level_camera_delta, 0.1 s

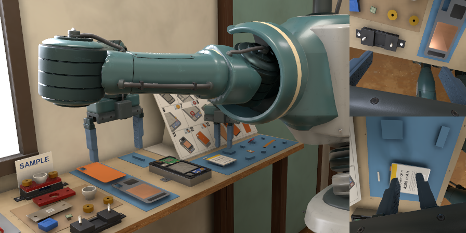R 138 358 1113, -1 100 0, 90 1 -43, 27. L -139 261 802, 0 100 0, 72 0 69, 110. Base. Camera 415, -1 23 97, 100 4 0

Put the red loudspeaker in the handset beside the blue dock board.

R527501542499548499500 L500500500 B500500500
